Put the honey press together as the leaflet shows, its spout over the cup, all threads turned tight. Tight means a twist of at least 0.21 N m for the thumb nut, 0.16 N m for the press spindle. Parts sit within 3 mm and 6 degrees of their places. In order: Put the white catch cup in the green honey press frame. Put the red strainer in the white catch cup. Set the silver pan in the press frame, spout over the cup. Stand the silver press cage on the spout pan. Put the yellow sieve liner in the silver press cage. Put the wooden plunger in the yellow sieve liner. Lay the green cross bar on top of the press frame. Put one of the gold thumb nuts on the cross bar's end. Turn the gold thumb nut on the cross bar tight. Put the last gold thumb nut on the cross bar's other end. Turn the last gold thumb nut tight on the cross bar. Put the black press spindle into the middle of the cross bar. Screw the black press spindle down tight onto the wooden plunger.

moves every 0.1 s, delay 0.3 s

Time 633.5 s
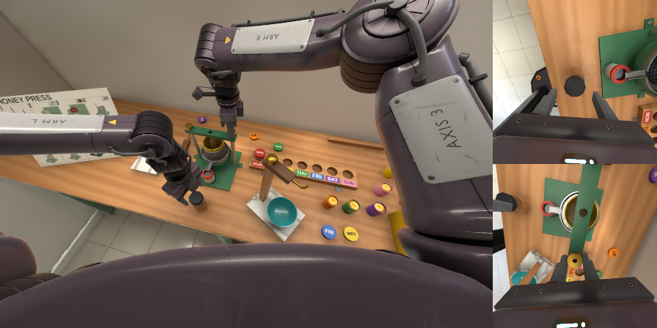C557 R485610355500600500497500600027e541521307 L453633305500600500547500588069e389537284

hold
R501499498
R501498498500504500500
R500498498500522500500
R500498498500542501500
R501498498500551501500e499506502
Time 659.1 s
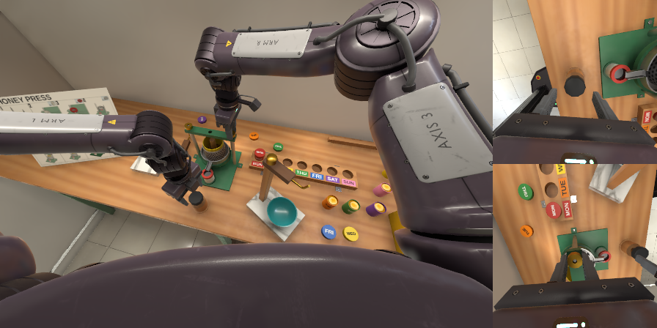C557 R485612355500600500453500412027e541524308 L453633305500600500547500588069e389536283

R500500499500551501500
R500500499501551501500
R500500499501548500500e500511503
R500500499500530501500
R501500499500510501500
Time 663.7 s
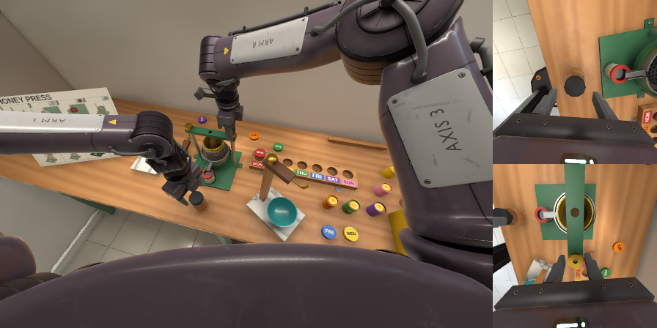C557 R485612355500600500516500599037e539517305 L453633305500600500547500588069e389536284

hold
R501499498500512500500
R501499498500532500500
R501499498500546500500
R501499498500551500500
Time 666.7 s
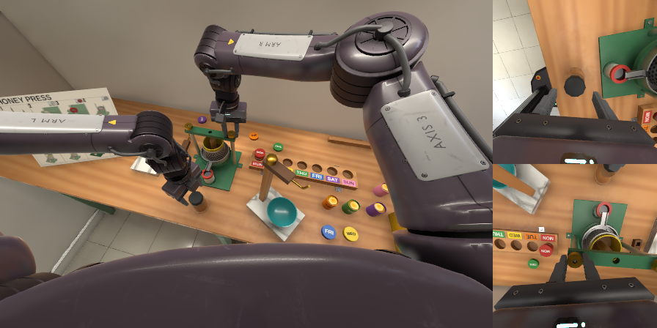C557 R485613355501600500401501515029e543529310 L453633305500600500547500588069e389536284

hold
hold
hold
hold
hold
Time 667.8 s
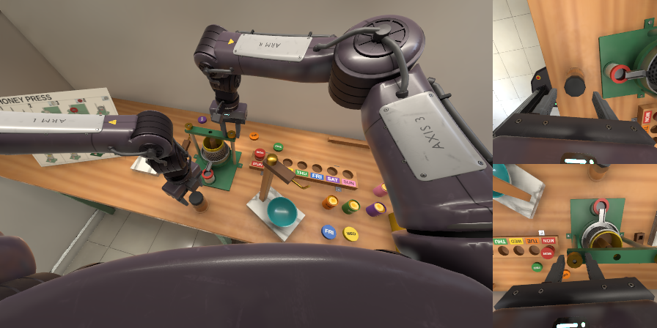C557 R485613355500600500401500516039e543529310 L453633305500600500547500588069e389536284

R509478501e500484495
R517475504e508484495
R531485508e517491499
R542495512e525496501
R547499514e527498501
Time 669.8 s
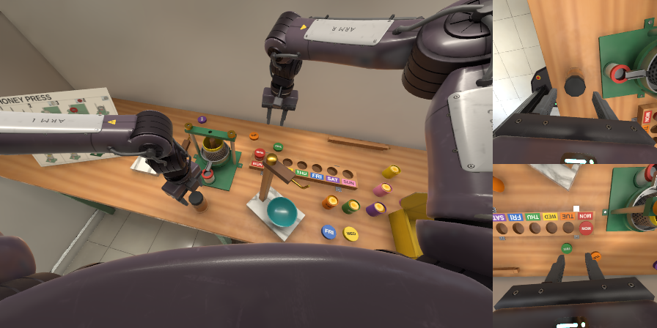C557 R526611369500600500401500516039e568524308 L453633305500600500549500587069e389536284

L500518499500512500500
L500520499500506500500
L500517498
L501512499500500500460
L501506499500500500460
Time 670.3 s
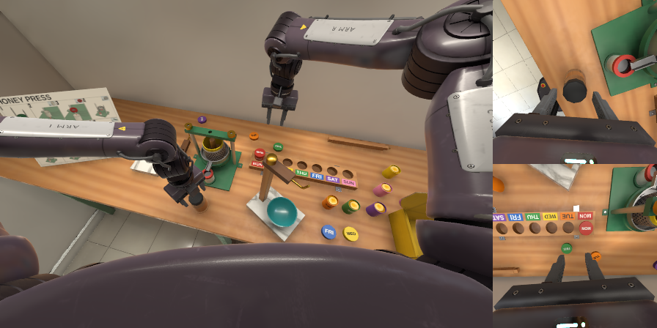C557 R526611369500600500401500516039e568524308 L452642305500600499566501575069e390540285

L501501498500500500460
hold
hold
L500500499501500500460
L500500499501500500490
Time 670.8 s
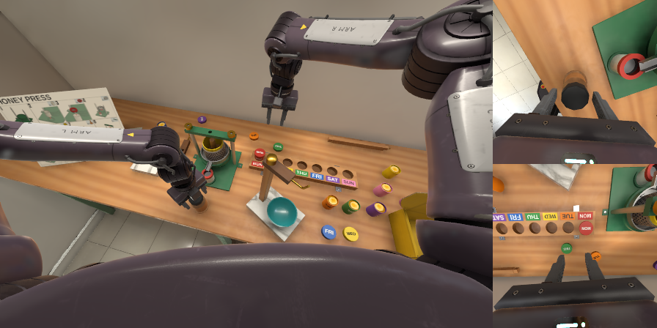C557 R526611369500600500401500516039e568524308 L452645305500600499567501575059e390542286

L500500499500500500490
L500500500500500500490
hold
hold
hold
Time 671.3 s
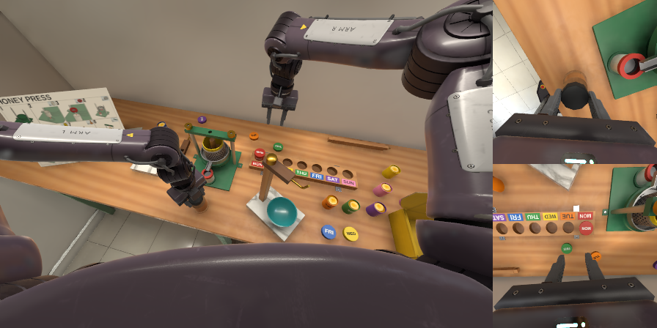C557 R526611369500600500401500516039e567524308 L452645305500600500567500575051e390542286

hold
L501492499
L501483499
L501471499e498484495
L501462501500498500500e499479494
L503462508500488500500
L505466516499477500500e506480501
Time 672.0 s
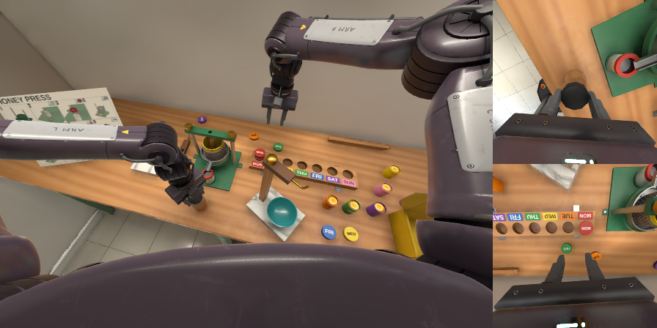C557 R526611369500600500401500516039e568524308 L453638305500600500567500575051e389538284

L506469524499469500500e513476505
L507469530500464501500e516472506
L507470530500462501500e517477507
L507470529500462500500e518477505
L507470529501462500500e520477505
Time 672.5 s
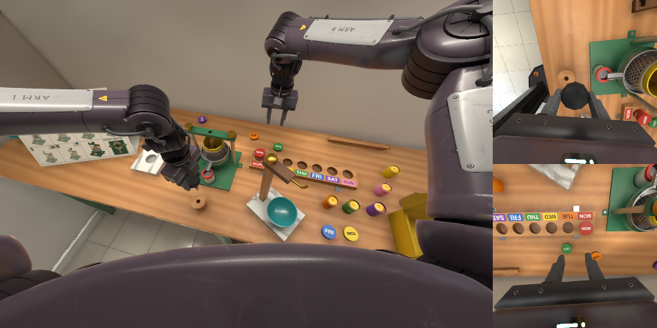C557 R526611369500600500401500516039e568524308 L455620316500600499527501596051e393525284

L507469530501461500500e522479506
L508470530500461500500e523482507
L507472529500462500500e525484507
L507476530501462500500e525489509
L507481530501462500500e528491510
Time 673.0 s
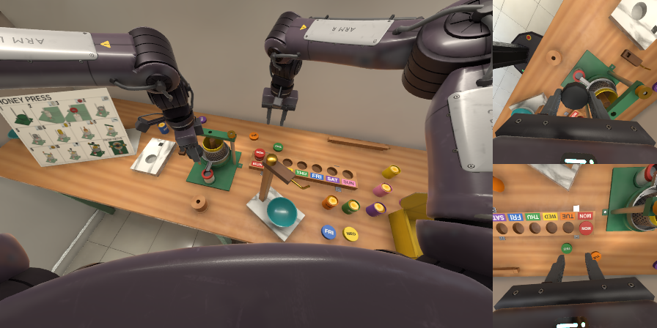C557 R526611369500600500401500516039e568524308 L458603333500600499454501589051e403514287

L508487530500461500500e529496513
L508492530500462500500e530500515
L507497529501465500500e529503514
L506501526501468500500e526508514
L505502518501477500500
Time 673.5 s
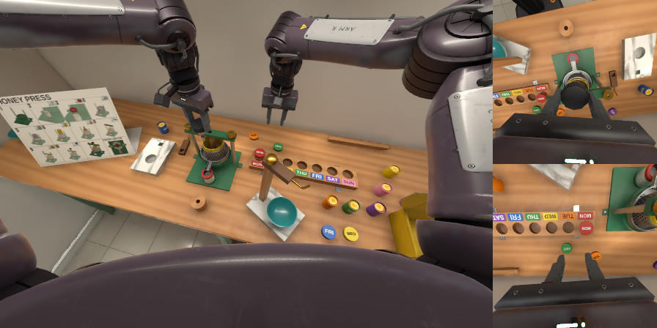C557 R526611369500600500401500516039e567524308 L462594350500600499406500535051e417509292

L502502510500486500500
L501500503500493500500
hold
hold
hold
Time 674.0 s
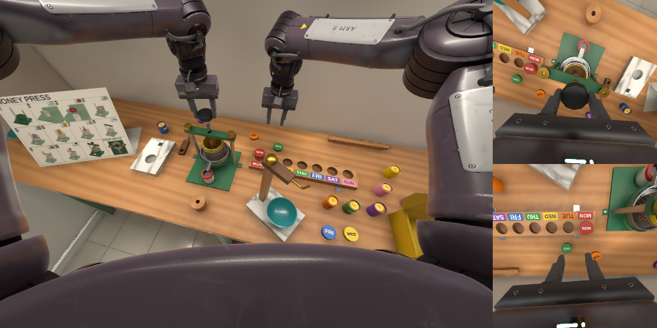C557 R526610368500600500401500516039e567523308 L464595360500600500400500497051e425512296

hold
hold
L499500498
hold
L499499498
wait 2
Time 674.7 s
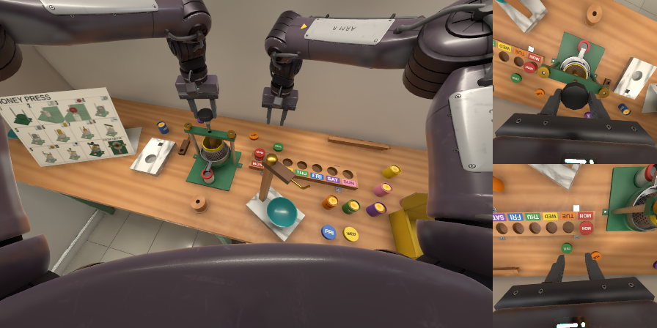C557 R526610369500600500401500516039e568524308 L464595360500600500400500497051e425512296

L500501499
L500504499
L500506498501500500500
L500507498
L500507498
L500507498
L500507498
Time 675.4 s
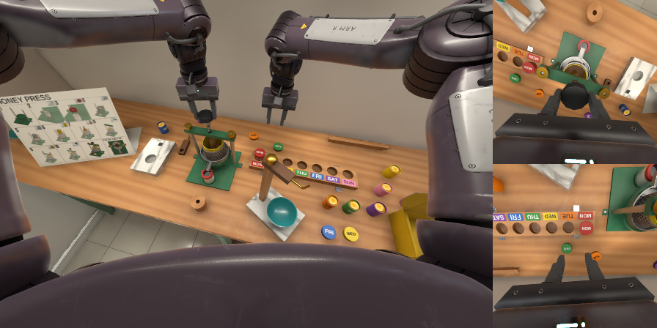C557 R526610369500600500401500516039e567524308 L464597360500600501400500497051e424513296

L500507499
L500505499
L500504498
hold
hold
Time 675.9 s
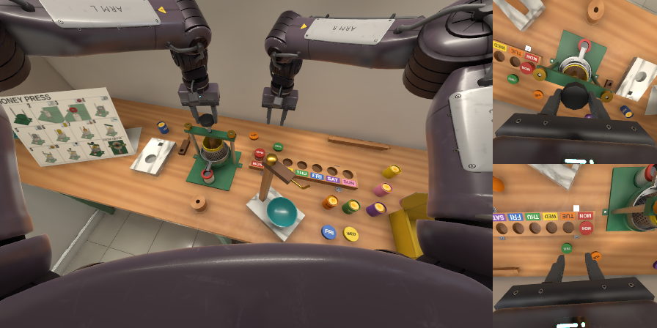C557 R526610369500600500401500516039e568524308 L464602360500600501400500497051e423515297

hold
L500500498499500500500
L500499498499503500500
L500499498500522500500e508495500
L500499498500541500500
L500499498500549500500
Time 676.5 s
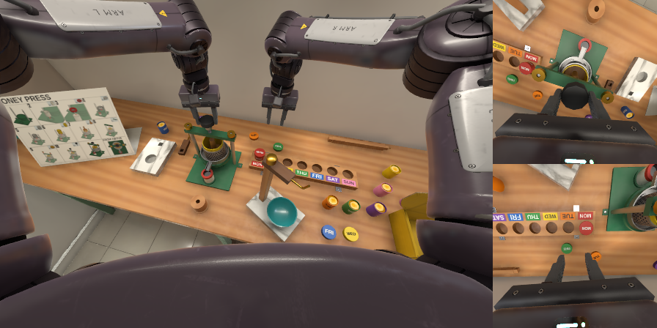C557 R526610369500600500401500516039e568524308 L464602360500600500400500498051e424515298

L500499498500551500500e507497501
L499499498500551500500e505501502
L499499498500551500500e505502502
L499499498500551500500e504503503
L499499498500551500500e504502503
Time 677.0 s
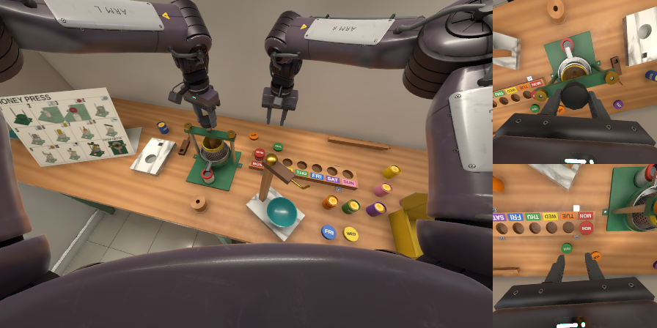C557 R526611369500600500401500516039e567524308 L464603360500600500429500571051e425512296

L499499498500551500500e505502503
L499499499500551500500e504503503
L499499499500551500500e504503503
L499499499500551500500e505502502
L499499499500551500500e504502502
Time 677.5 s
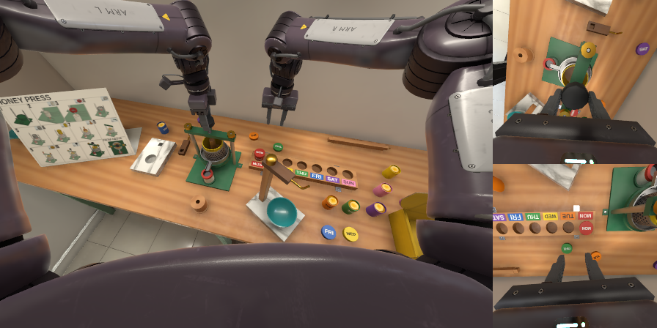C557 R526611369500600500401500516039e567524308 L464603360500600500519500598051e425512296

L499499499501551500500e504502502
L499499499501551500500e504502502
L499499499501551500500e503502502
L499499499500551500500e503503503
L499499500500551500500e504503503
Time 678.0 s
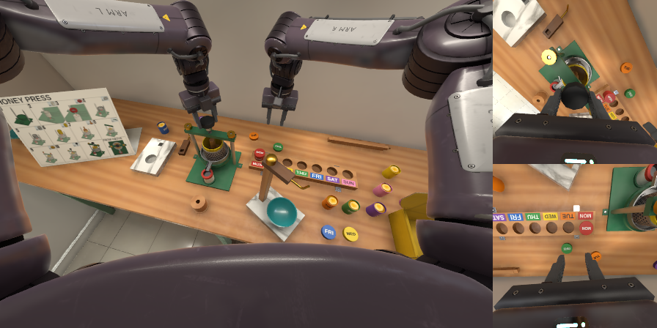C557 R526611369500600500401500516039e567524308 L464603360500600500592500539051e425512296

L499499500501551500500e504502502
L499499500501551500500e503502502
L499499500500552500500e503502502
L500499500500551500500e503503502
L500499500500551500500e504503502
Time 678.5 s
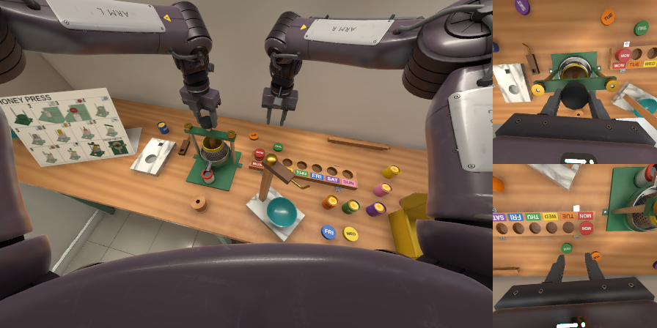C557 R526611369500600500401500516039e567524308 L464603360500600500584500445051e425512297

L500499499500551499500e503501501
L500499499500551499500e503501502
L500499499500551500500
L500499499500551500500
L500499499500548500500
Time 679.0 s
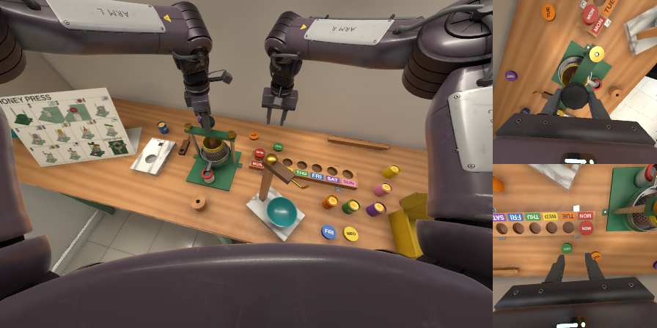C557 R526611369500600500401500516039e567524308 L464603360500600500501500400051e425512296

L500499499500530500500
hold
hold
hold
L500499499500500501510
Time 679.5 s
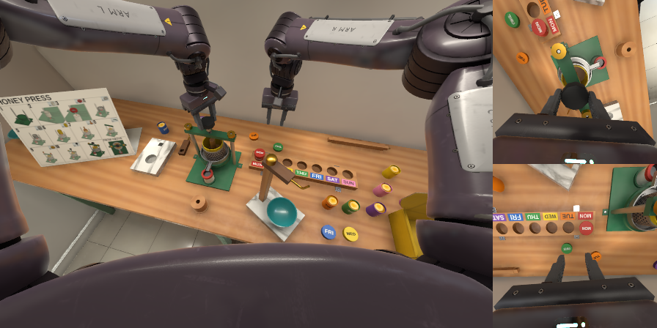C557 R526611369500600500401500516039e567524308 L464604360500600500433500426051e428509295

L500499499500500501507
hold
L500500498500500500500
L500500498500489500500
L500499498500468500500
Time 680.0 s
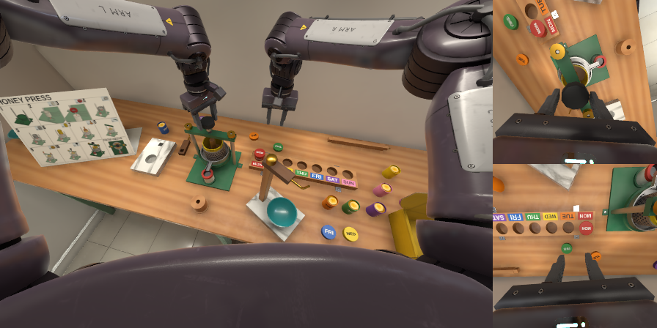C557 R526611369500600500401500516039e567524308 L464603360500600500433500426061e429508295

L500499498500453500500
L499500498500449500500
L499500498500449500500
L500500498501449500500
L500499498501449500500
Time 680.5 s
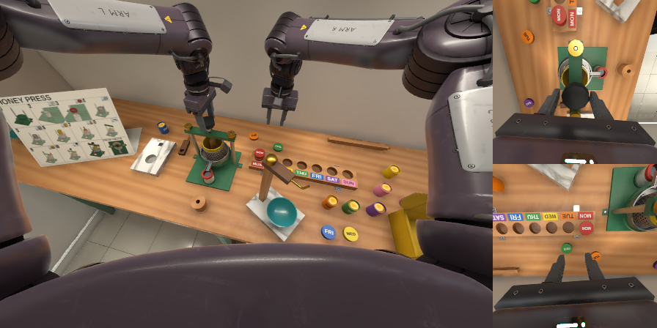C557 R526611369500600500401500516039e567524308 L464604360500600500488500401058e426513297

L500499498500449500500e501510505
L500499498500449500500e504506504
L501500498500449500500e505502502
L500500498500449500500e504502502
L500499498500449500500e504501502
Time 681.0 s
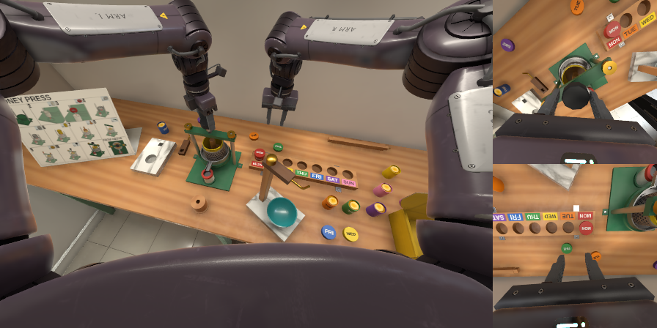C557 R526611369500600500401500516039e568524308 L464603360500600500576500435058e423517298

L500499499500449500500e504502502
L500499499501449500500e504502502
L500500498500448500500e504501501
L500499498500448500500e504502502
L500499498500449500500e505501502
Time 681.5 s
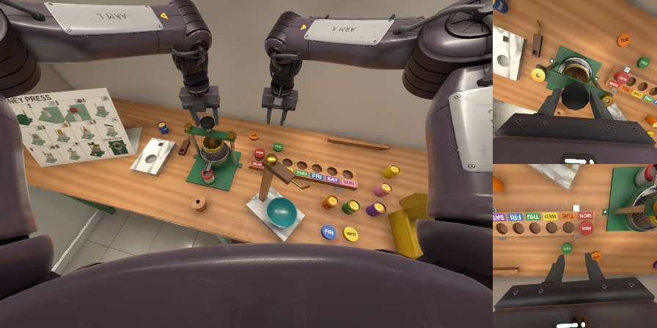C557 R526611369500600500401500516039e568524308 L464603360500600500596500527058e423517298

L500500498500449500500
L500499498500449500500e504503503
L500500498500449500500e505500502
L500499498500449500500e505501502
L500500498500449500500e505502502
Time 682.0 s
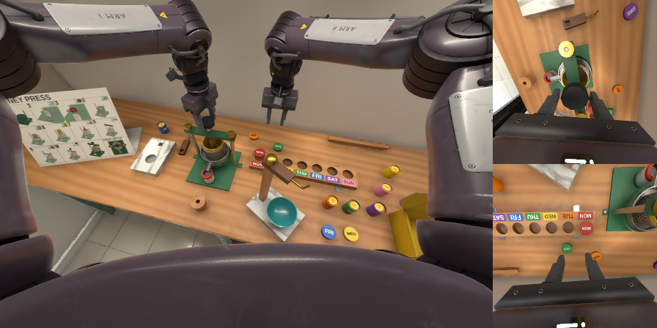C557 R526610369500600500401500516039e567524308 L464603360500600500531500595058e423517298

L500499499500449500500e504502502
L500499498500449500500e504501502
L500499498500449500500e504502502
L500499498500448500500e504502502
L500500498500449500500e505501502
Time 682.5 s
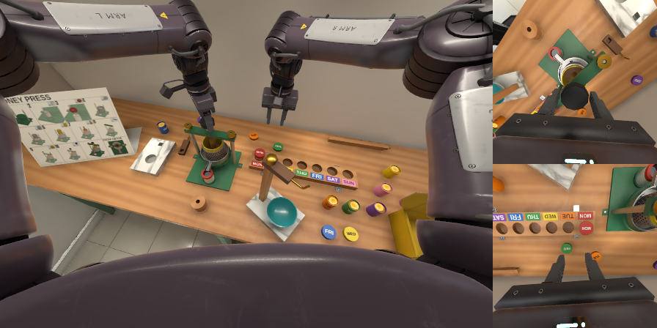C557 R526611369500600500401500516039e567524308 L464603360500600500439500579058e423517298

L500500498500449500500
L500499498500460500500e502506504
L500499499500481500500
L500499499
hold
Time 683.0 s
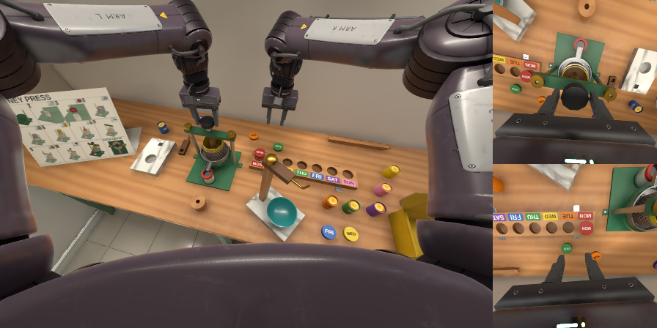C557 R526610369500600500401500516039e567524308 L464603360500600500400500499058e422518298

L500499498500501500460
L499499498500500500460
L499499499500500500460
hold
L500500498500500500460
L500500498500500500490
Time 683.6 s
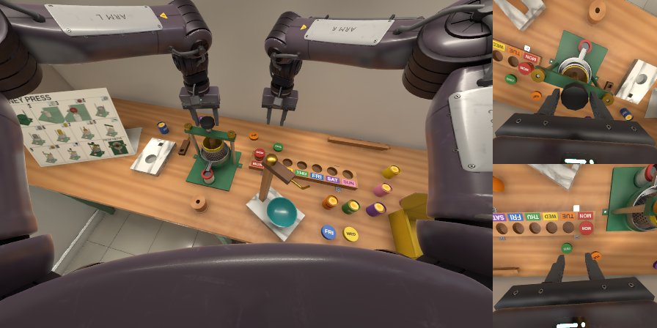C557 R526611369500600500401500516039e568524308 L464603360500600500400500495056e422518298

L500500498500512500490
L500500498500533500490
L500500498500548500500
L500500498500552500500e510490497
L500500498500552500500
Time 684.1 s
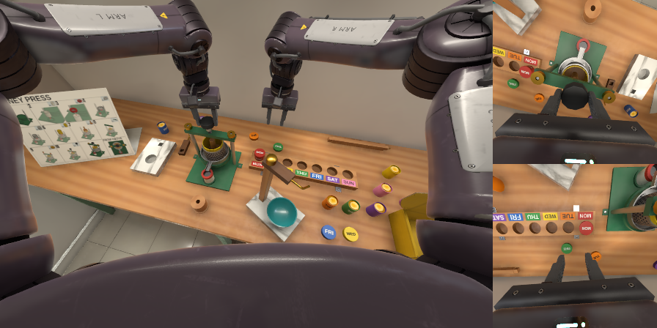C557 R526611369500600500401500516039e568524308 L464603360500600500402500519050e423517298

L500500498500552500500e506496499
L500500498500553500500e504500501
L499500498500553500500e504502502
L499500498500552500500e503503503
L500500498500552500500e503503502
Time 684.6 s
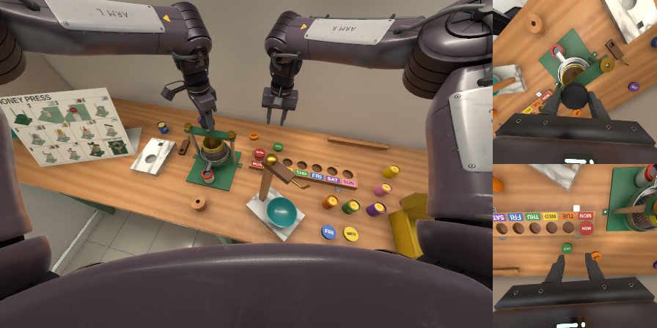C557 R526611369500600500401500516039e567524308 L464604360500600500463500593050e425512296

L500500498500553500500e504502502
L500500498500553500500e503504503
L500500498500552500500e502505503
L500500498500552500500
L500500498500553500500e504501502
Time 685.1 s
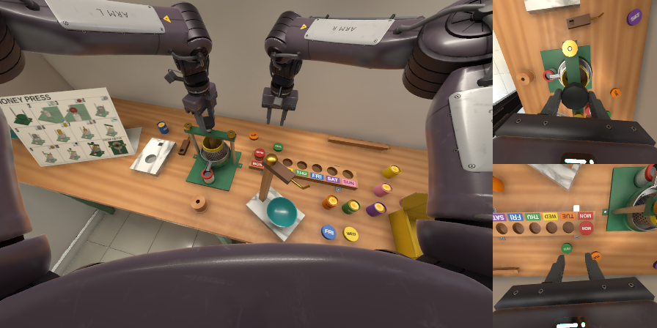C557 R526611369500600500401500516039e568524308 L464604360500600500559500581050e425513296

L500500498500553500500e502505504
L500500498500552500500
L500500498500552500500e505502502
L500500498500553500500e502506504
L500500498500553500500
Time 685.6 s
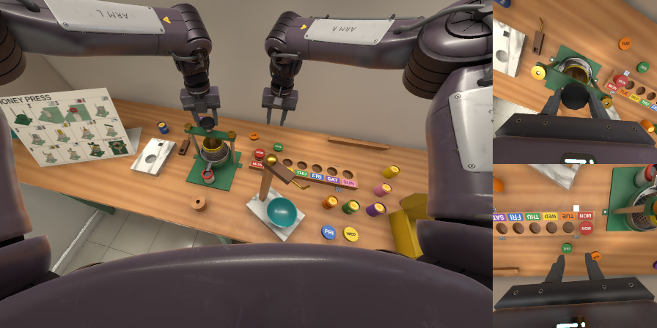C557 R526611369500600500401500516039e568524308 L464604360500600500600500494050e426512296

L500500498500553500500e505502503
L500500498500552500500e503506504
L500500498500552500500e503506504
L500500498500553500500e504503503
L500500498500553500500e505503503
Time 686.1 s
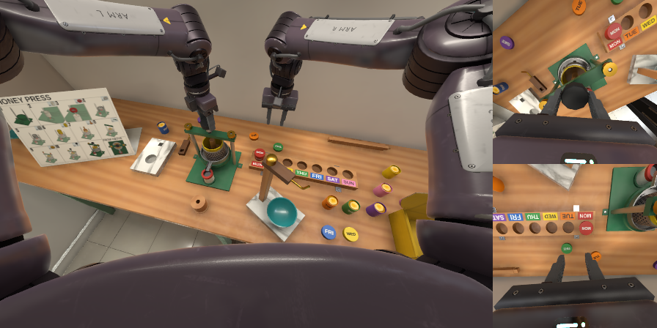C557 R526611369500600500401500516039e568524308 L464604360500600500548500412050e425512296

L500500498500552500500
L500500498500552500500
L500500498500553501500
L500500498500541501500
L500500498500519500500
